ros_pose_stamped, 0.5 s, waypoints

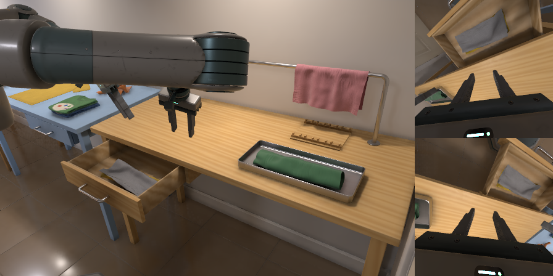R 559 -248 938, 25 27 -93, -23 95 21, 55. L 556 38 938, 19 -34 -92, 35 90 -26, 55. Base. Camera -131 -908 1419, 68 55 -48, 59 -80 -8
right_pose: {position: {x: 0.5587, y: -0.2477, z: 0.9382}, orientation: {x: -0.101, y: 0.977, z: 0.124, w: 0.140}}
right_gripper: {position: 0.0550}
left_pose: {position: {x: 0.5558, y: 0.0380, z: 0.9380}, orientation: {x: 0.160, y: 0.966, z: -0.157, w: 0.125}}
left_gripper: {position: 0.0550}
base: {forward: 0.0000, left: 0.0000, turn_left: 0.000}

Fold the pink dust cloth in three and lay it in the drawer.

right_pose: {position: {x: 0.6896, y: -0.3916, z: 0.9596}, orientation: {x: -0.200, y: 0.897, z: 0.149, w: 0.365}}
left_pose: {position: {x: 0.6866, y: -0.1223, z: 0.9677}, orientation: {x: 0.302, y: 0.865, z: -0.210, w: 0.341}}
base: {forward: -0.0001, left: 0.0001, turn_left: 0.000}
